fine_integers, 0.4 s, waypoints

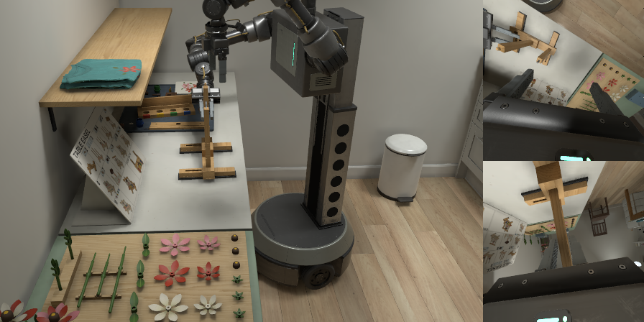R 514 150 973, 18 84 -50, -98 20 -2, 24. L 525 355 1221, 0 0 -100, 0 100 0, 110. Base. Camera 894 1737 1734, -27 -82 -51, -95 31 1
51401,15041,97333,-14059,16987,7869,2416,52450,35549,122106,2,-31409,12,11000,0,0,0

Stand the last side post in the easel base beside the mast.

43282,7311,96043,-19111,14989,6477,2414,52411,35496,122139,2,-31429,2,11000,-1,0,-1
